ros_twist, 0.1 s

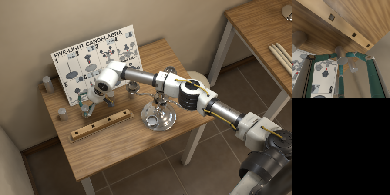R 809 35 77, 31 26 -91, 23 91 34, 34, tips 0 -22 199, 21 12 199, -21 11 199. Base. Camera 100 443 1552, 32 -39 -86, -73 -69 4

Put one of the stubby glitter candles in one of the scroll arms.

twist: {linear: {x: -0.111, y: -0.070, z: 0.219}, angular: {x: 0.00, y: 0.00, z: 0.17}}
gripper: {position: 0.019}
thumb: {thumb_x: 0.000, thumb_y: 0.000, thumb_z: 0.000}
index: {index_x: 0.000, index_y: 0.000, index_z: 0.000}
middle: {middle_x: 0.000, middle_y: 0.000, middle_z: 0.000}
cmd_vel: {linear: {x: 0.000, y: 0.000}, angular: {z: 0.00}}
